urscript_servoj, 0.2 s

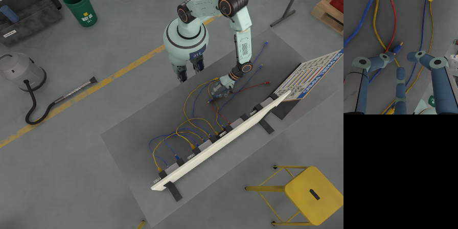R joints -6 41 111 120 -51 30, 441 -123 906, -4 -68 -73, -88 -32 35, 27, tips 0 -22 147, 19 11 146, -19 11 146. Torso joints 314. Base. Camera 835 -601 2083, -35 14 -93, 55 83 -8
servoj([-0.1005, 0.7219, 1.9399, 2.0874, -0.8909, 0.5268])
rq_move(206)
set_thumb([0.000, -0.022, 0.147])
set_index([0.019, 0.011, 0.146])
set_middle([-0.019, 0.011, 0.146])
set_torso([0.314])
set_base([0.000, 0.000, 0.0000])

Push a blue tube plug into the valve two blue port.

servoj([-0.0845, 0.7293, 1.9619, 2.0050, -0.8719, 0.5590])
rq_move(222)
set_thumb([0.000, -0.017, 0.145])
set_index([0.013, 0.008, 0.144])
set_middle([-0.013, 0.007, 0.144])
